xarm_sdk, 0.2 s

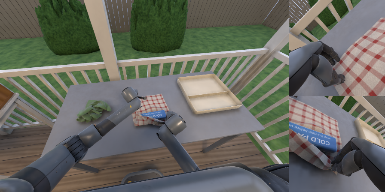R 411 -204 836, -2 2 -100, 92 -40 -3, 0, tips 15 38 124, 24 49 125, 6 53 126, -13 48 121. L 628 -13 835, 2 -1 -100, -99 13 -2, 39, tips 17 -19 124, 26 -75 124, 6 -75 124, -15 -75 121. Base. Head -8 50. Camera 126 -11 1476, 64 -9 -77, -14 -99 0
right.set_servo_cartesian([411.3, -203.6, 836.4, -178.5, -0.6, 66.4])
right.set_gripper_position(0)
right.move_thumb(14.7, 37.7, 123.8)
right.move_index(23.6, 49.1, 124.5)
right.move_middle(5.6, 53.0, 126.2)
right.move_ring(-12.6, 47.7, 120.5)
left.set_servo_cartesian([628.4, -13.3, 834.9, -179.0, -0.6, -97.3])
left.set_gripper_position(347)
left.move_thumb(17.0, -19.1, 123.6)
left.move_index(26.1, -74.7, 124.4)
left.move_middle(5.6, -74.7, 124.3)
left.move_ring(-15.1, -75.5, 120.9)
base.move(0.0, 0.0, 0.0)
head.move(-8.1, 50.0)

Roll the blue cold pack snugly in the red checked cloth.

right.set_servo_cartesian([411.2, -203.7, 836.0, -178.4, -0.6, 66.3])
right.move_thumb(22.5, 78.5, 101.1)
right.move_index(21.7, 26.5, 112.7)
right.move_middle(5.6, 36.0, 117.1)
right.move_ring(-12.1, 47.7, 120.5)
left.set_servo_cartesian([628.4, -13.4, 834.5, -179.0, -0.6, -97.3])
left.set_gripper_position(349)
left.move_thumb(17.1, -18.8, 123.6)
left.move_index(26.5, -74.7, 124.4)
left.move_middle(5.6, -74.8, 124.3)
left.move_ring(-15.6, -75.5, 120.9)
base.move(0.1, 0.0, 0.0)
